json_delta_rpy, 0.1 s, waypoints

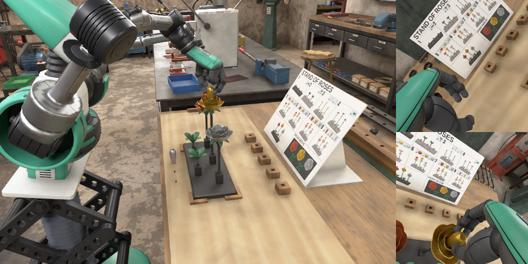R 496 8 295, 0 1 -100, 94 -33 0, 16, tips 15 30 124, 24 62 125, 6 61 125, -10 43 56, -22 42 51. L 549 319 215, 0 0 -100, -91 41 0, 30, tips 15 -24 124, 23 -69 125, 6 -69 125, -10 -40 66, -21 -39 60. Base. Camera 360 -895 598, 9 89 -44, 99 -12 -4

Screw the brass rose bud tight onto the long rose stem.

{"right": {"position": {"x": 1.3, "y": 0.3, "z": 0.5}, "rotation": {"roll": -0.5, "pitch": -0.1, "yaw": -28.5}, "grip": 0.01, "thumb": {"thumb_x": 3.0, "thumb_y": 15.1, "thumb_z": -4.5}, "index": {"index_x": -1.6, "index_y": -8.5, "index_z": -2.7}, "middle": {"middle_x": 0.0, "middle_y": -5.3, "middle_z": -2.0}, "ring": {"ring_x": -0.1, "ring_y": 0.3, "ring_z": -0.1}, "little": {"little_x": 0.7, "little_y": -1.0, "little_z": 1.1}}, "left": {"position": {"x": -0.2, "y": -0.4, "z": -0.1}, "rotation": {"roll": 0.1, "pitch": -0.1, "yaw": -0.8}, "thumb": {"thumb_x": -0.1, "thumb_y": -0.1, "thumb_z": 0.0}, "index": {"index_x": -0.1, "index_y": 0.7, "index_z": -0.6}, "middle": {"middle_x": 0.0, "middle_y": -0.1, "middle_z": 0.0}, "ring": {"ring_x": 0.0, "ring_y": 0.0, "ring_z": 0.2}, "little": {"little_x": 0.3, "little_y": 0.0, "little_z": 0.0}}, "base": {"forward": 0.1, "left": 0.2, "turn_left": 0.0}}
